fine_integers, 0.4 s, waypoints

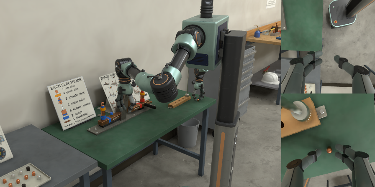R 230 -638 25, 0 0 -100, -50 -86 0, 35, tips 0 -26 145, 12 26 146, -12 25 147. L 344 363 315, -1 -2 -100, -97 25 1, 29, tips 0 24 145, 12 -22 146, -12 -22 146. Base. Camera -341 1586 940, 41 -84 -36, -90 -44 -1
22971,-63775,2502,-30327,8163,37,3465,0,-2614,14525,1151,2626,14602,-1151,2497,14654,34351,36296,31484,19080,-24679,121,2910,0,2392,14510,1151,-2226,14647,-1152,-2230,14631,0,0,0

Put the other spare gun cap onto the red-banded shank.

22966,-63735,2160,-30320,8166,46,2133,0,-1512,14239,1151,1839,14493,-1152,1633,14481,34313,36279,31500,19070,-24667,131,2921,0,2424,14527,1151,-2276,14635,-1152,-2240,14620,6,8,0
